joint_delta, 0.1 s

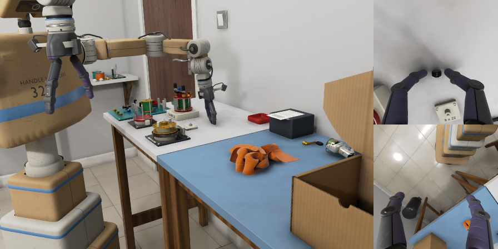R joints 154 27 -122 111 -71 49 77, 335 -234 1083, 0 0 -100, 0 100 0, 126, tips 0 -74 146, 0 74 147. L joints 93 48 -95 64 -80 -4 -134, 488 468 838, 14 8 -99, 49 -87 0, 35, tips 0 26 146, 0 -25 146. Torso joints 442. Base. Camera 822 -867 1236, -31 91 -29, 95 30 -5

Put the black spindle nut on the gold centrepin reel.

R499501500501500500501500 L526385386259480662383501t500501500i500500500 B500500500
